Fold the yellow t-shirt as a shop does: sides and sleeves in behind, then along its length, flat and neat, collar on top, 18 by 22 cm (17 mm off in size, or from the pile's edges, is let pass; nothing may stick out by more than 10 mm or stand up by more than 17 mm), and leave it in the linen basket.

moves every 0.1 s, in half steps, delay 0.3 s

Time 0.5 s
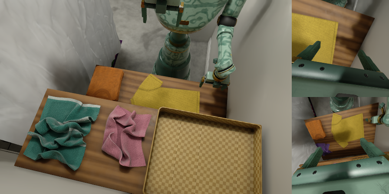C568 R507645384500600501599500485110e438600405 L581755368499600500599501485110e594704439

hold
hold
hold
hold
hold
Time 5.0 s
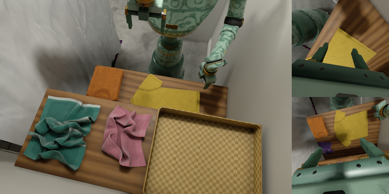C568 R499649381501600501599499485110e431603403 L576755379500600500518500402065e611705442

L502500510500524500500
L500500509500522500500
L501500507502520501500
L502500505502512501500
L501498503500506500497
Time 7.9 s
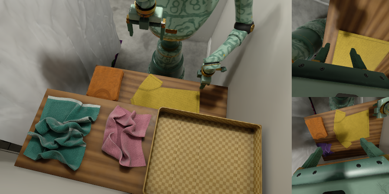C568 R499661381501600501599499485110e430611404 L576765382500600500489500401059e624711437

L504502500
hold
R504500500
hold
hold
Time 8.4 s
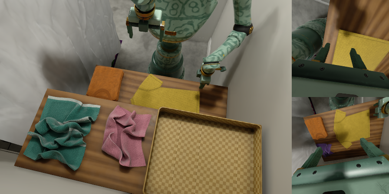C568 R499662381501600501599499485110e430611404 L576764382500600500489500401059e624712436

B500496506
B499486517
B498475532
B498465544
B498458552
B498455556
B498455557
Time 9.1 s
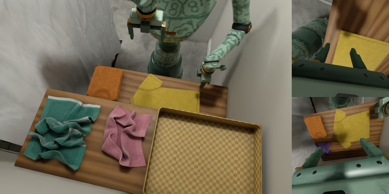C568 R499662380500600501600500491110e427611398 L575765386500600500495500400059e617712446

B499459552
B499466544
B499476531
B499487517
hold
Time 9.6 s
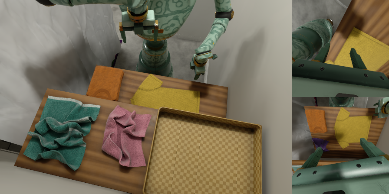C568 R492662378501600501599499510110e419611382 L566765398500600500514500401059e597712464

hold
hold
hold
hold
hold
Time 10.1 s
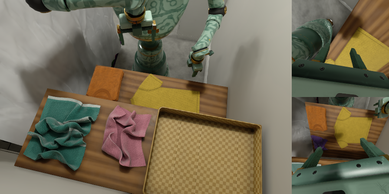C568 R491662378500600501599500514110e418611379 L565765401500600500519500402059e594712467

hold
R502500501
R500508504500506500500 L501498498
R501518507500514500496 L502496496500502500500
R505524509500518500500 L502496494
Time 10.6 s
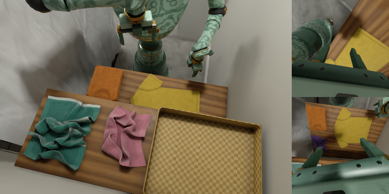C568 R491662378500600501599499514110e418611379 L564765401500600500519500402059e594712467

R507526509500520500495 L504496495500502500497
R506526511500522500500 L505496493500502500500
R506528511500524500497 L505494493500504500500
R506532511500526500500 L505494493500504500500
R507534514501526498497 L505494493
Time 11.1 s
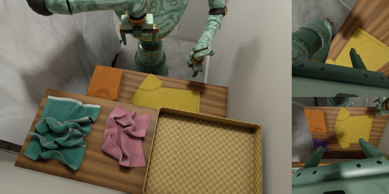C568 R492668379500600501600500501103e419615378 L565764400500600500517500401056e594712466

R507536514499526497500 L505494493500504500500
R507536514500528500497 L505494493500504500497
R507538514500530500500 L506494492500504500500
R509540515500532500496 L506492492500504500500
R508542517500532500500 L506492492500504500500
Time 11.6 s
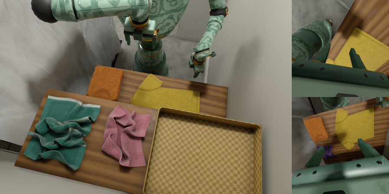C568 R493677382501600501597499477094e421621375 L566763398500600500514500401055e595711464

R508542517500532500497 L506492492500504500500
R508542517500534500500 L507494490500504500500
R508544517500534500496 L507492490500504500496
R508544517500536500500 L507492490500504500500
R510546517499536497496 L506492492500504500500
